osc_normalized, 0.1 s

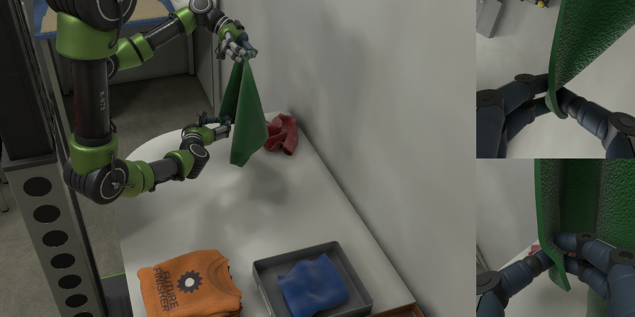R 401 101 226, 81 57 -14, 57 -82 0, 0, tips 0 -5 141, 12 7 144, -12 7 143. L 460 84 442, -1 -100 -5, 91 2 -42, 0, tips 0 4 141, 12 -7 144, -12 -6 144. Base. Camera 61 -1103 1152, 23 72 -65, 95 -30 0

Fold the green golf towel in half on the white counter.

[0.004, -0.009, 0.001, -0.007, -0.001, 0.000, 1.00, 0.000, 0.000, 0.000, 0.000, 0.000, 0.000, 0.000, 0.000, 0.000, 0.002, 0.000, 0.001, -0.003, 0.008, 0.014, 1.00, 0.000, 0.000, 0.000, 0.000, 0.000, 0.000, 0.000, 0.000, 0.000, 0.000, 0.000, 0.000]
